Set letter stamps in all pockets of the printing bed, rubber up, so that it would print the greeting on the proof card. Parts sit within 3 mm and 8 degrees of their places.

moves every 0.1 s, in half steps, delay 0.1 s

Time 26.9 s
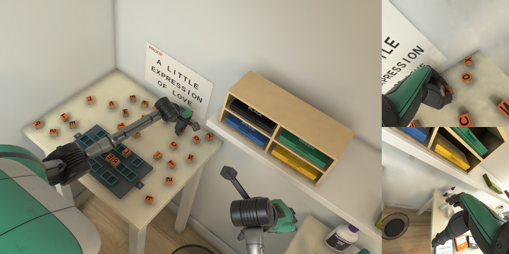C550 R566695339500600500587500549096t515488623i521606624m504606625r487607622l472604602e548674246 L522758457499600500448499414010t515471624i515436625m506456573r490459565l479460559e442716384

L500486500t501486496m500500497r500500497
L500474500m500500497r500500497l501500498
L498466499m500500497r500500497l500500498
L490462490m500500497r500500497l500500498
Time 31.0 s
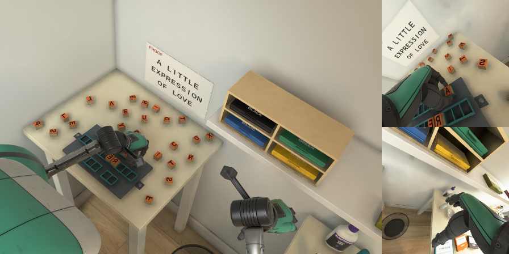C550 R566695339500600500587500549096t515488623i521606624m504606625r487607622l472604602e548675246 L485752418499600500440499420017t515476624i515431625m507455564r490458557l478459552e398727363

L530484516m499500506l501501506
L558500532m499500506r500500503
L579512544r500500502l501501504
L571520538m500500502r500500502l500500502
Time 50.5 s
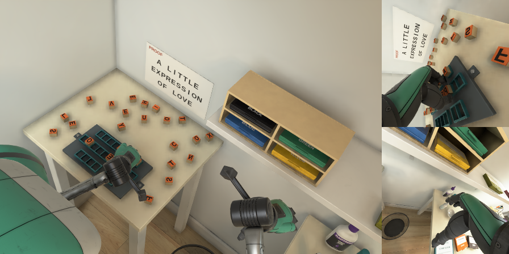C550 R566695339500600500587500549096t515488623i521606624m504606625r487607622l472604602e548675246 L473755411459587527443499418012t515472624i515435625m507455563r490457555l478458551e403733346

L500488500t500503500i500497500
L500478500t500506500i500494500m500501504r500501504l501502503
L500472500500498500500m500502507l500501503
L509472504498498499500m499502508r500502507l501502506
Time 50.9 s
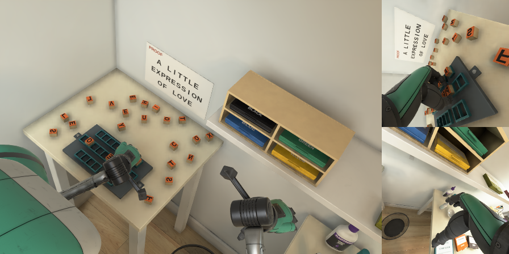C550 R566695339500600500587500549096t515488623i521606624m504606625r487607622l472604602e548675246 L473752411460587527443499418018t515476624i515431625m507456565r490458557l478459552e405733346

L523478508496496495500m499500506r500501504l500501503
L549486516492492490500i500499500m499499504e553504529
L572494522490488486500m500500502r500500502l500500502e565500546
L592496528489486481500m500500502r500500502e581498545
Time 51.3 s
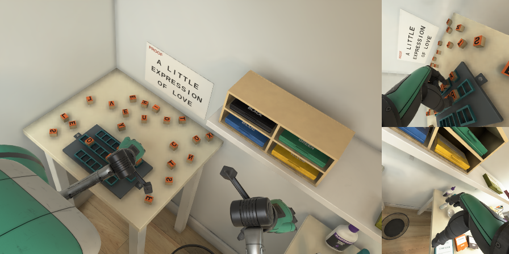C550 R566694339500600500587500549096t515488623i521606624m504606625r487607622l472604602e548674246 L481748413463590522447499415021t515479624i515428625m506457572r490459562l478460556e415734352

L602498531487484477500r500500502e585492546
L608498532486484474500m500499501r500500502l501500502e586486544
L607498534489484473500r500500502e578478545
L608502532490484472500e572476539
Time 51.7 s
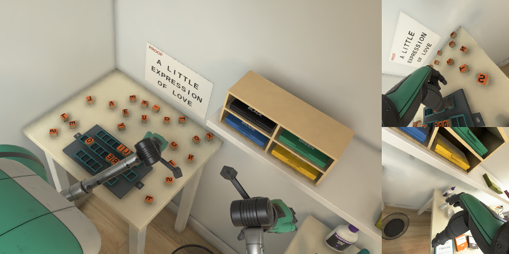C550 R566695339500600500587500549096t515488623i521606624m504606625r487607622l472604602e548674246 L499748418474596511456498410022t515479624i515427625m506457574r490459564l478460558e428732359

L606506533490484472500e566472538
L596514529491486474500e558472532
L584518526493488478500e549474521
L561520517495490482500e530482516
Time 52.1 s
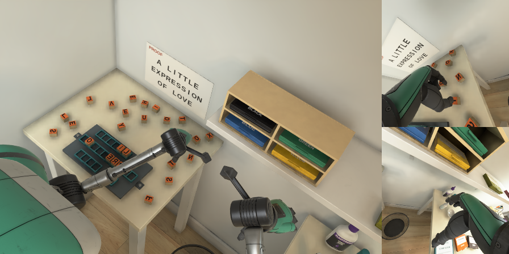C550 R566695339500600500587500549096t515488623i521606624m504606625r487607622l472604602e548674246 L523750425492600501467498406022t515479624i515427625m506456574r490459566l479460559e445725368

L537520510498494489500e510488517
L515514506500498493500e498494513
hold
hold
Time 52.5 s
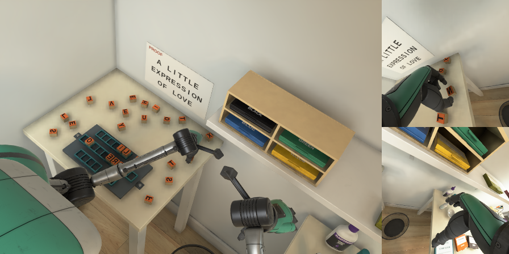C550 R566695339500600500587500549096t515488623i521606624m504606625r487607622l472604602e548675246 L531754427498600499470499404022t515479624i515427625m506456574r490459566l479460559e447724370

L499500497500500500500
L498502499t500498500i500502500
L498506499t500496500i500504500
L497512501i500504500
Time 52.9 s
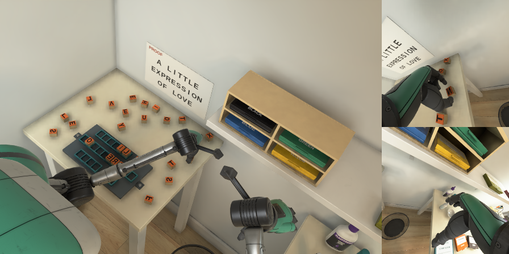C550 R566695339500600500587500549096t515488623i521606624m504606625r487607622l472604602e548674246 L531754427499600499471499404021t515478624i515427625m506456574r490459566l479460559e447724370

L500516500t500497500i500504500
L500518500t500497500i500504500
L500514500i500504500
L498508499t500497500i500505500
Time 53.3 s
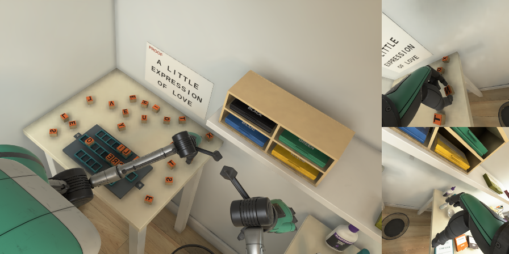C550 R566695339500600500587500549096t515488623i521606624m504606625r487607622l472604602e548674246 L531757427499600499470499404015t515474624i515432625m506456574r490459566l479460559e446724370

Lt500497500i500505500
L500500500t500497500i500505500
Lt500499500i500503499
L500498500t500493498i501507497m500500498r500500498l500500499
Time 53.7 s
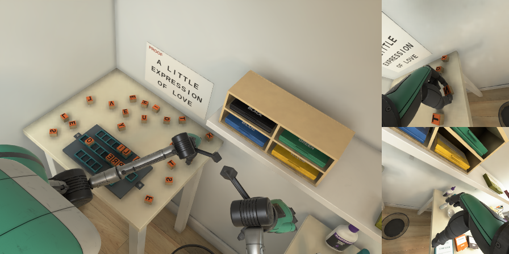C550 R566695339500600500587500549096t515488623i521606624m504606625r487607622l472604602e548674246 L530758427499600499470499404011t515472624i515436626m506456574r490459566l479460559e446724370

L500494500t501487497i502512496m500500497r500500497l500500497
L500486500t501486496i502512496m500500497
L500476500i502512496m500500497r500500497
L497468501i502513496m500500497r500500497l501499498
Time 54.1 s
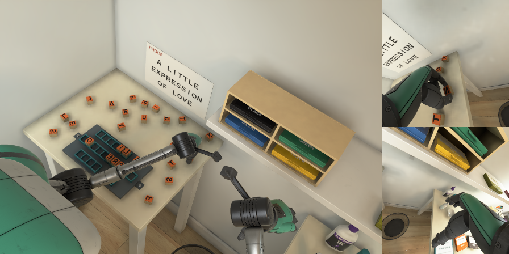C550 R566695339500600500587500549096t515488623i521606624m504606625r487607622l472604602e548674246 L531757427499600499470499404010t515471624i516437625m506456571r490459563l479460557e446724370

L487464501m500500497l501499498
L470464501500502500500m500500497r500500497l501499498
L442470507500506500500m500500497l500500498
L414476509500510500500
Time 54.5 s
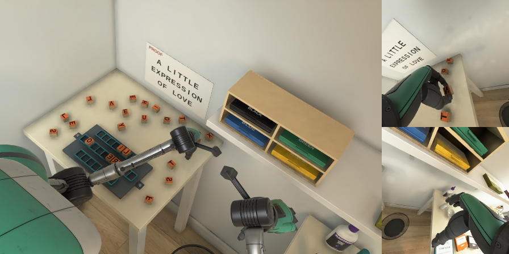C550 R566695339500600500587500549096t515488623i521606624m504606625r487607622l472604602e548674246 L527749427499600499470499405009t516471624i516437625m506456567r490459560l479459554e442725371

L391484511500512500500m500500497r500499497l500500498
L378494512499514502500
L373500513499514502500
L373500513500514500500m500499498r500499499l500499499
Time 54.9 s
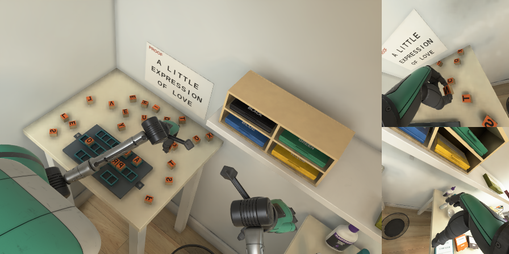C550 R566695339500600500587500549096t515488623i521606624m504606625r487607622l472604602e548674246 L504747430499600500461499408009t516471624i516437625m506456564r490459557l479459552e421728370

L373500513500514500500
L372500515499514502500
L372500515499514502500
L373500513499514502500
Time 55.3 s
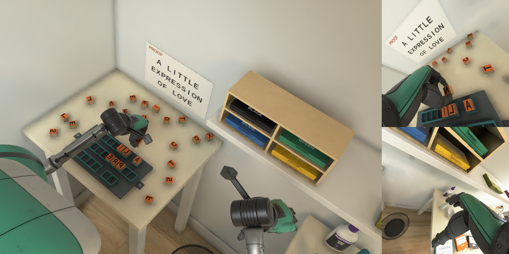C550 R566695339500600500587500549096t515488623i521606624m504606625r487607622l472604602e548674246 L478747432499600499452499412010t516471624i516437625m506455563r490458556l478458551e398727364

L373500513500512500500
L375500514500512500500
L386504512499512502500
L401506510499512502500
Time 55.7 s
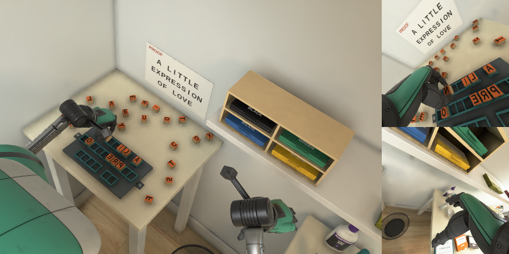C550 R566695339500600500587500549096t515488623i521606624m504606625r487607622l472604602e548674246 L455746435500600499445500417010t516471624i516437625m506455563r490458556l478458551e386723357

L428508507
L455506506500504500500
L481502504
hold
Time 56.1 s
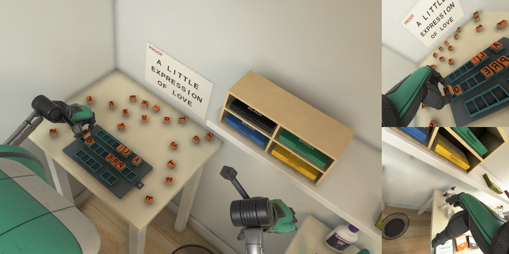C550 R566695339500600500587500549096t515488623i521606624m504606625r487607622l472604602e548674246 L438748437500600499440499420010t516471624i516437625m506455563r490458556l478458551e378720351

L500500500
hold
hold
L500504500500498500500
L502508501502496501500
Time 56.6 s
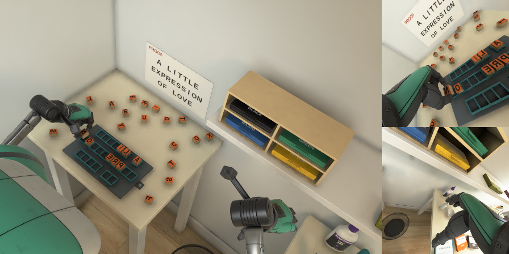C550 R566695339500600500587500549096t515488623i521606624m504606625r487607622l472604602e548674246 L438748437500600499440499420010t516471624i516437625m506455563r490458556l478458551e378720350

L502512501
L501510498
L498510499
L498510499
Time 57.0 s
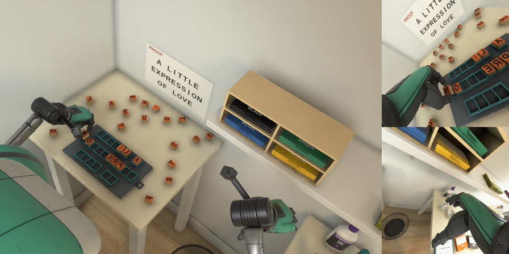C550 R566695339500600500587500549096t515488623i521606624m504606625r487607622l472604602e548674246 L438750437499600500441499419010t516471624i516437625m506455563r490458556l478458551e379720350

L500512500t502487496r499499499
L500510500
L500510500
L500510500
